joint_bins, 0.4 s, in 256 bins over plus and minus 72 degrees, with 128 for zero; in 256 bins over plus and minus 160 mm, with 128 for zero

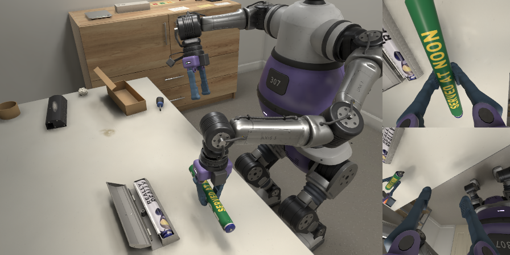R joints 87 16 -75 84 94 -84 -60, 509 26 211, 0 36 -93, -79 -57 -22, 64. L joints 68 30 -50 54 60 -96 -80, 651 341 80, 6 -5 -100, -100 7 -7, 15. Torso joints 145. Camera 929 844 669, -36 -76 -54, -90 44 -3

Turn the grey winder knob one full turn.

109 122 147 101 138 153 34 122 126 132 136 145 140 123 143 1 130
